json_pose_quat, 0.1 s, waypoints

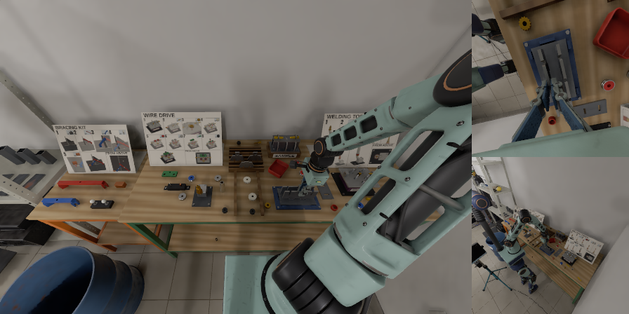R 377 -158 90, 1 0 -100, 100 1 1, 6. Base. Camera -1 135 731, 67 1 -74, 1 -100 0
{"arm": {"position": [0.377, -0.158, 0.090], "rotation": [0.001, 0.702, 0.712, 0.004], "gripper": 0.006}, "base": [0.000, 0.000, 0.000]}

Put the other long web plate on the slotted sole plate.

{"arm": {"position": [0.377, -0.158, 0.086], "rotation": [0.005, 0.705, 0.710, -0.001], "gripper": 0.000}, "base": [0.000, -0.001, 0.000]}
